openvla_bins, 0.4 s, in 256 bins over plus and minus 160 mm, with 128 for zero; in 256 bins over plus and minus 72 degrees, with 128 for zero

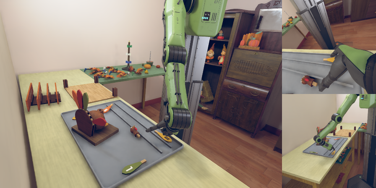R 76 168 752, -66 43 62, 72 13 68, 72, tips 15 -12 123, 15 106 124, 7 43 74, -10 40 66. Base. Camera 495, 6 -93 -37

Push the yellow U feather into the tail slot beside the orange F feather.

129 124 132 121 126 126 191 128 128 128 128 128 128 128 128 128 128 128 128 128 128 128
